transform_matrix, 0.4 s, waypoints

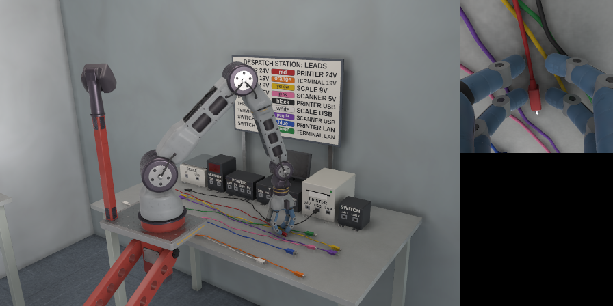R 597 -311 820, 0 0 -100, 84 -55 0, 17, tips 18 -17 146, 18 16 146, -18 16 146, -18 -17 146. Base. Camera -838 -1025 1661, 80 52 -31, 54 -84 -4
matrix: 0.546 0.838 0.001 0.597 0.838 -0.546 0.002 -0.311 0.003 0.000 -1.000 0.820; gripper: 0.017; thumb: 0.018 -0.017 0.146; index: 0.018 0.016 0.146; middle: -0.018 0.016 0.146; ring: -0.018 -0.017 0.146
base: 0.000 0.000 0.000

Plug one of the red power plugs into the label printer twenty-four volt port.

matrix: 0.540 0.842 0.002 0.593 0.842 -0.540 0.004 -0.308 0.004 -0.001 -1.000 0.813; gripper: 0.021; thumb: 0.018 -0.019 0.147; index: 0.018 0.019 0.147; middle: -0.018 0.019 0.147; ring: -0.018 -0.019 0.146
